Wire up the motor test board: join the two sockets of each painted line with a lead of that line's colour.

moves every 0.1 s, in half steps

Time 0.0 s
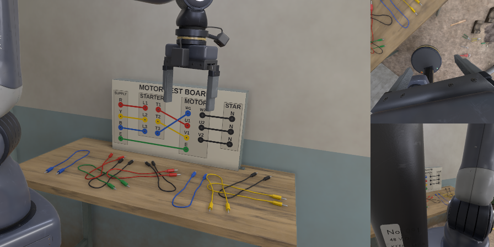C514 R502533417499600500577500436110e423458396

hold
R491498506501498499500
R480494514504496496500
R457488528509494494500
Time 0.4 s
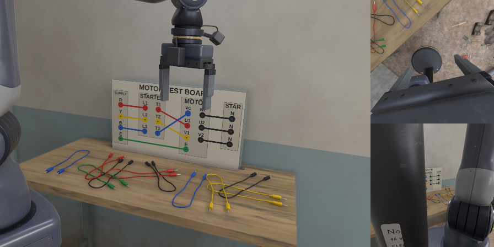C514 R499532419501600502578500437110e420458395

R435484545511492492500
R420482556514488489500
R415480559519488487500
R410478560519488487500
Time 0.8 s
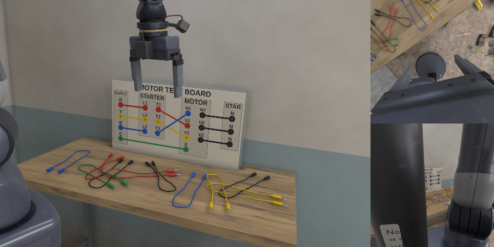C514 R482529431509599514583500444110e403456390

R409478561518486490500
R410478563518486490500
R413478563520488489500
R410476563521486490500
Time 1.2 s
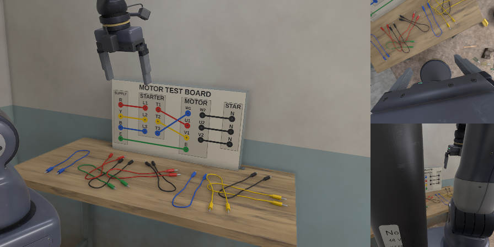C514 R462524445516595528588499453110e388459379

R410476563520486492500
R413478563518486493500
R417478559520488495500
R432482547517490495500
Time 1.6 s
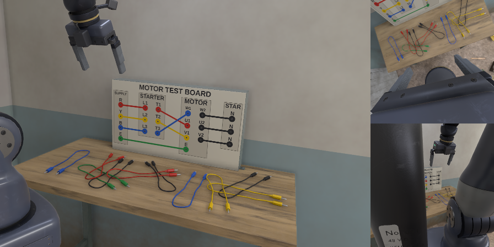C514 R444519458519589542592499461110e385462365

R452488533511492497500
R474494520506496500500
R491496508503498500500
hold
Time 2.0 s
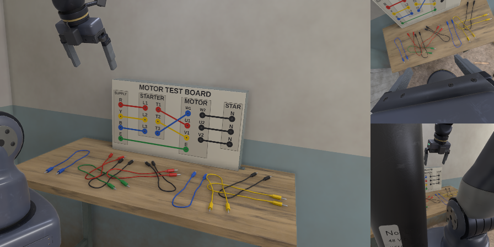C514 R439518462518587546593500464110e387463360

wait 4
R503500500
hold
R503500500
hold
hold
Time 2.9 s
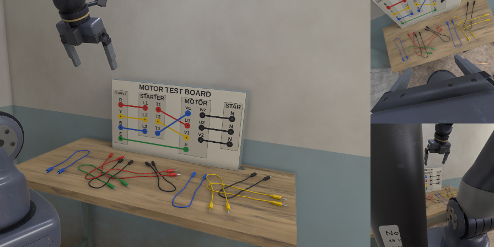C514 R439518462518587546593500464110e387463361

B501499501
B507496510
B518490526
B529484543
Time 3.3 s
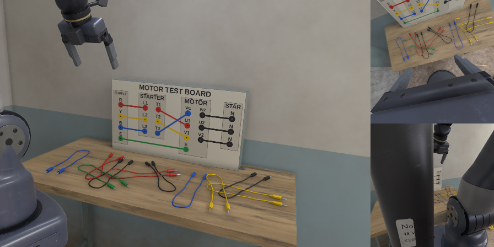C514 R440518466516587547595500469110e392463362

B538480555
B543478563
B545477566
B543478563
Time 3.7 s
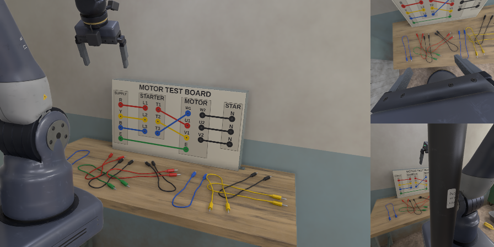C514 R442518482507587549599500487110e413463370

B538481556
B530485544
B518490527
hold
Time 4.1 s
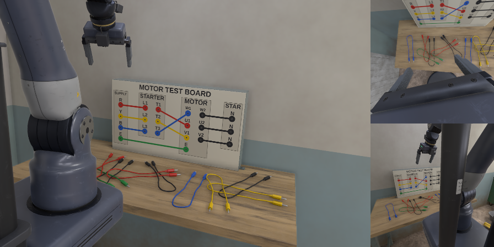C514 R442518492501587550600500499110e428463379

hold
hold
hold
hold
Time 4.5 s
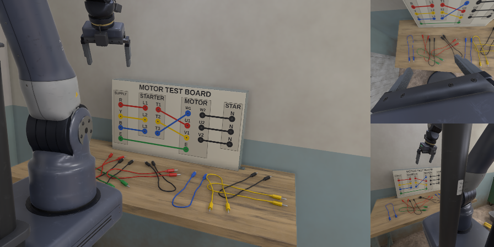C514 R442518491501587550600500499110e428463379

hold
R500508500e500508500
R500520500e500520500
R503532500e500534500
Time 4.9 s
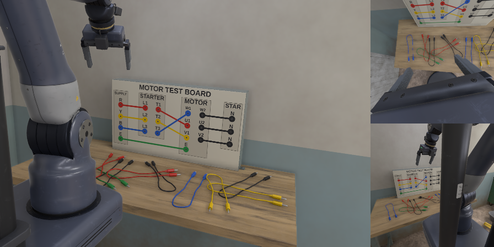C514 R442521491501587550600500499110e428465379

R503542500e500540500
R500552500e500542500
R500548500e500542500
R501546501e500542500
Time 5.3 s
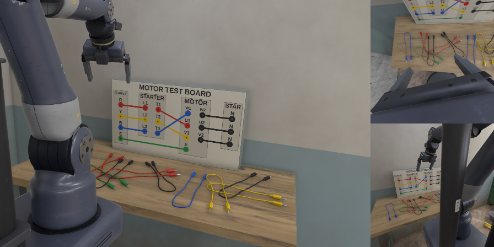C514 R442532491501587550600500499110e428474379

R501540501e500540500
R501540499e500540500
R501538499e500540500
R501538501e500540500
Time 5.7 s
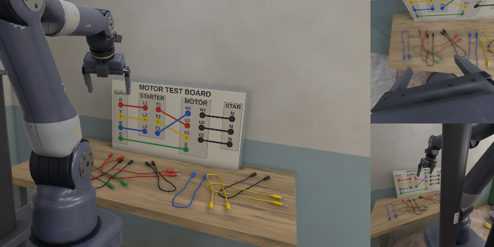C514 R442541491501587550600500499110e428483379

R501538501e500542500
R500542500e500542500
R501540499e500540500
R503538500e500540500
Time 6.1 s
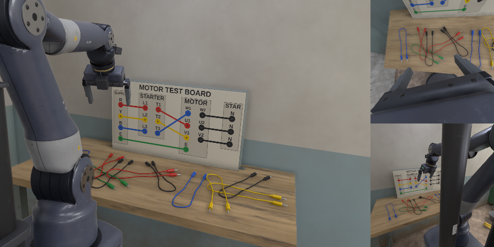C514 R442550491501587550600500499110e428492379

R501534501e500540500
R500526500e500540500
R500514500e500526500
hold
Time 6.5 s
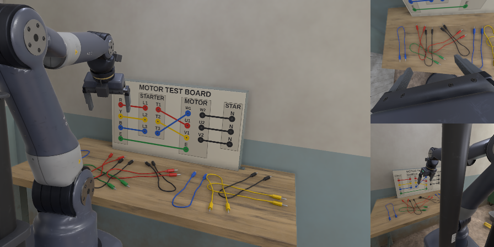C514 R442554491501587550600500499110e428500379

hold
hold
hold
R508504511500496500460
R517510528500492500460
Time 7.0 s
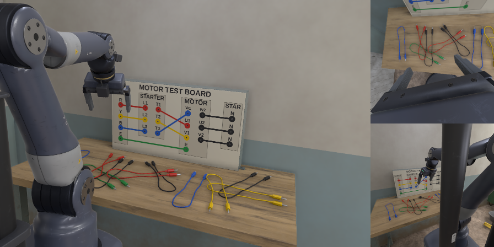C514 R442554492500587550600500500109e428499380

R526520550500486500460
R535530567500482500460
R539542577500480500460
R540552578500478500460
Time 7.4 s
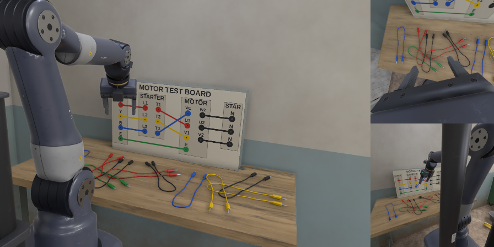C514 R449561505494587549599500512073e429494397

R540560575500478500460
R537562572501480501464
R536568571503480500500
R535572567501480499500
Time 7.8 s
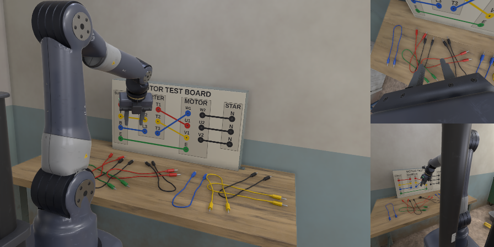C514 R457575522485587548596501528037e437493420

R533574563500482500500
R533576563500484500500
R531576560501484499500
R529578555501484499500
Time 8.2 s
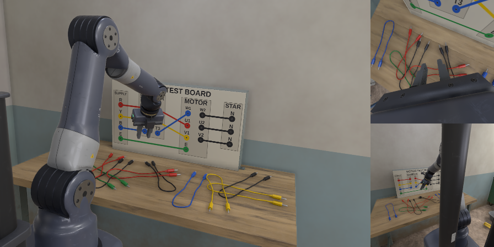C514 R464591535479587545591501541028e447498442

R529576553500484500500
R525568545500486500500
R518552536503490500500
R513530521503494500500
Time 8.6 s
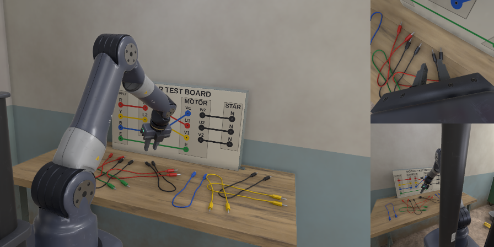C514 R469607546474587543586501550028e455507457

R506514509
hold
hold
hold
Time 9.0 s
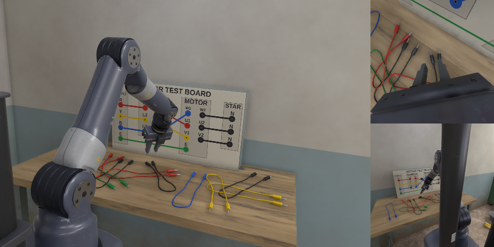C514 R470609547474587543586501551028e456509459

hold
hold
R500498497
R499496496
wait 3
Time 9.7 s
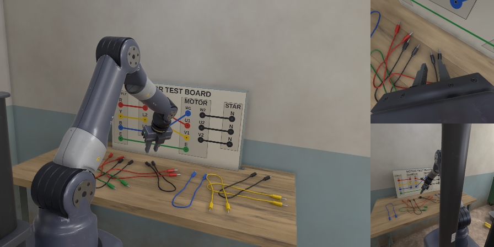C514 R470608547474587543586500551028e456508459

R494506506500500500491
R489516517
R480528528
R474536537500502500500
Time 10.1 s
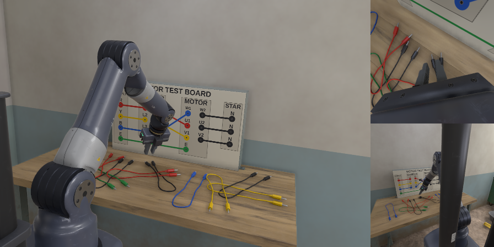C514 R467613551474587543586501551019e456511462

R476542535
R481544527
R491538514
R496532504
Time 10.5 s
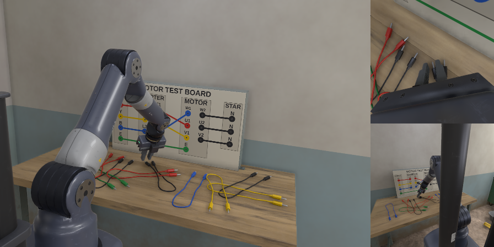C514 R463622557474587542586501551019e456516470

R500522500
R501514496
R507506487
R512500477
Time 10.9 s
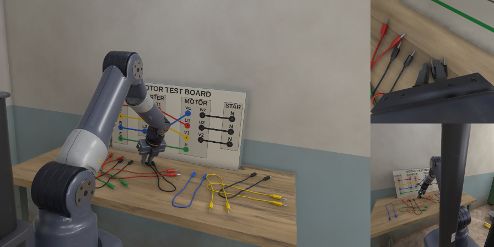C514 R464625555474587543586501551019e457518471

R514498475
R513498476
R509498483
hold
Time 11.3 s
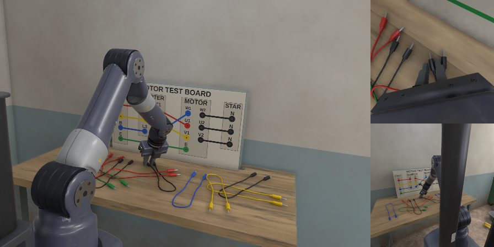C514 R466625551474587543586501550019e458516469

hold
hold
hold
hold
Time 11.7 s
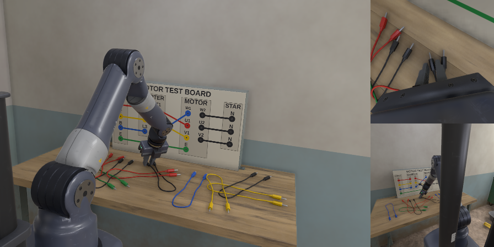C514 R466625551474587543586501551019e458516469

R499502501
R499502504500500500481
hold
hold
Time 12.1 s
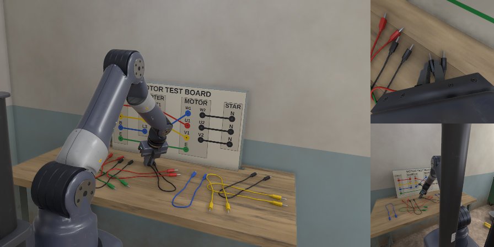C514 R466625552474587543586501551012e458517469

hold
hold
R501490499
R501480499
R503464497500502500500
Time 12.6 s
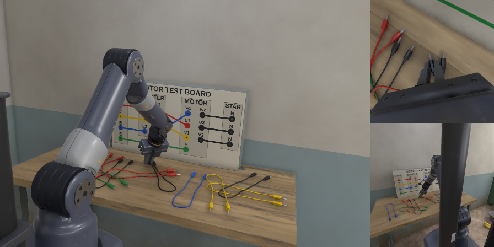C514 R466623552475587543586501550012e457516469

R510450496500504500500
R531444492500508500500
R552444488500514500500
R575448485500522500500
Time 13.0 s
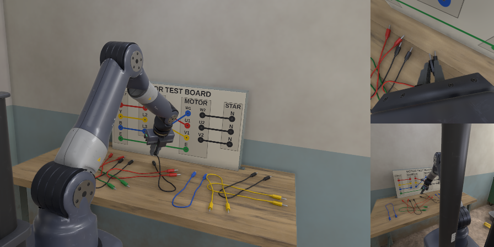C514 R475611550478587545590501543012e457511463

R586450482500526500500
R594452481501526499500
R596454478500528500500
R598456480500528500500
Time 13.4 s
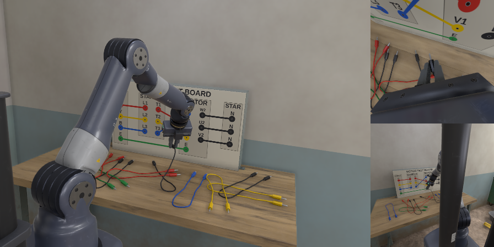C514 R495601546488587548597501523012e462509456

R598458480501528499500
R595462480501530499500
R599462478500530500500
R599466478500528500500
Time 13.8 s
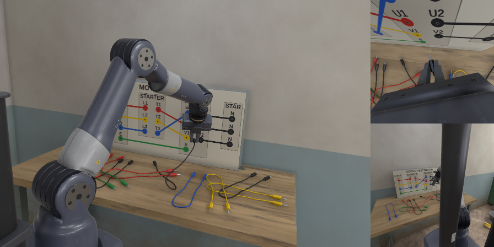C514 R517593542499587550600501502012e467509453

R599470478501530499500
R599472478501530499500
R599476478501530499500
R596480478500528500500
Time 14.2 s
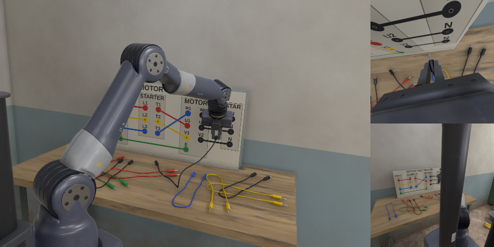C514 R539587538510586550598500479012e473512452

R589484480500526500500
R568490484501520499500
R541494490501512499500
R520496495501506499500
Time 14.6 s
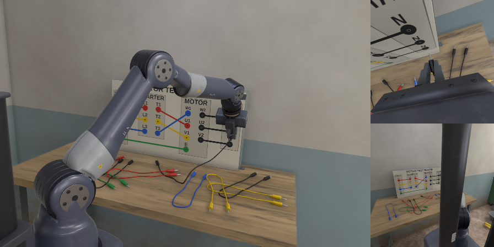C514 R552586535516586548595500467012e479516452

R506498497
hold
hold
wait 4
R497498500
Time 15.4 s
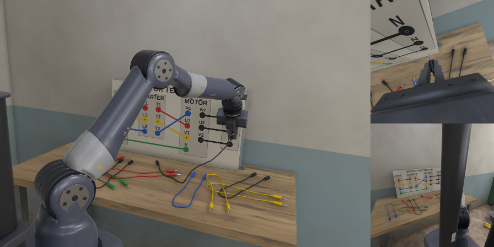C514 R552586535517586549594500467012e480516452

hold
R499498499
hold
R497506500
R493518504
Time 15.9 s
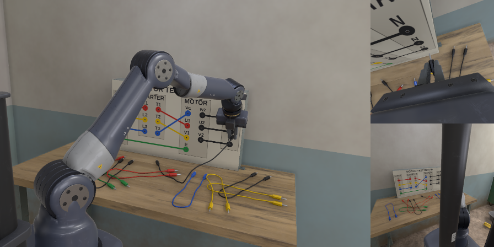C514 R551586535517586549594500467012e480516452

R489536511
R486552520
R487552524
R493536524
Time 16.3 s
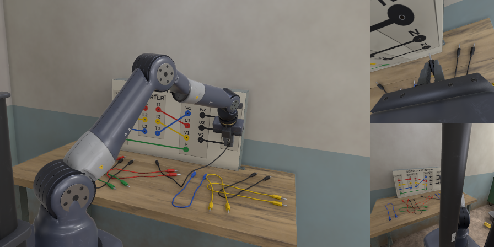C514 R549596539517586548594500467012e480518456

R500518523
R504506521
R504500518500500500500
R503498511
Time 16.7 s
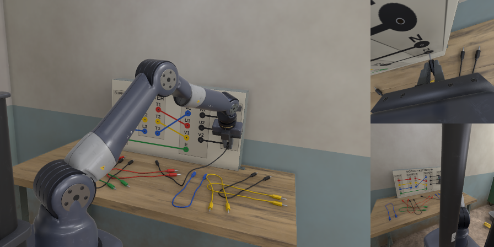C514 R550599544517586548594500467012e482522459

R503498506
hold
hold
hold
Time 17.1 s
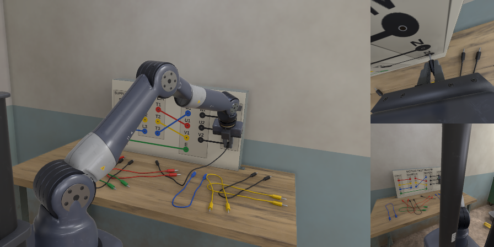C514 R550599545517586549594500467012e482523460

hold
R504500513
R510502527501500499500
R512502535504500499500
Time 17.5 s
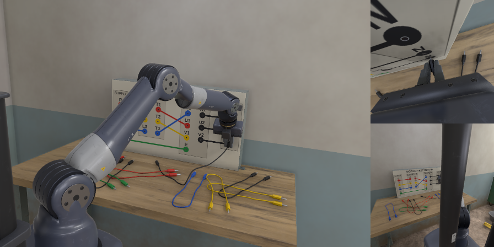C514 R551599547516586548594500467012e483525461

R512502535506502497500
R511502534506502497500
R510500524503502497500
hold
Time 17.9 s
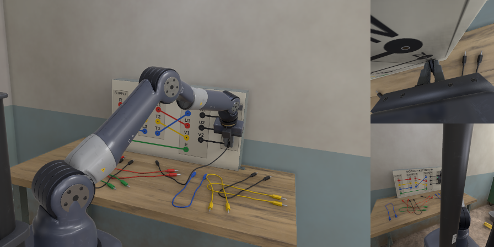C514 R551599548516587547594501467012e484527463

R510502524507500496500
R508502526507500496500
R508500523
R503500511503500497500
